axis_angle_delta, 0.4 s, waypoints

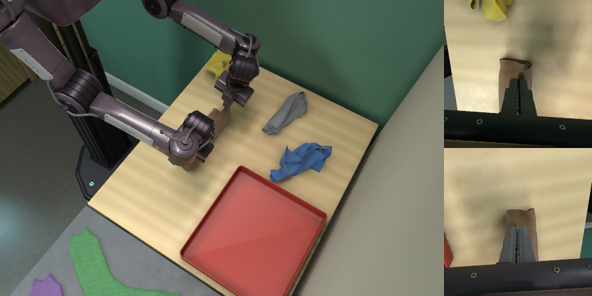R 437 -80 899, -21 0 -98, -98 0 21, 2. L 435 145 902, -21 0 -98, 98 -1 -21, 2. Base. Camera 799 -510 1957, -24 42 -88, 85 53 2

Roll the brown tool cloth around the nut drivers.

right position: -0.3 -0.1 -0.1; rotation: -0.34 -0.94 0.00 1.1; gripper: 0.5
left position: -0.3 0.0 -0.1; rotation: 0.28 -0.96 0.00 0.7; gripper: 0.0
base: 0.0 0.0 0.0
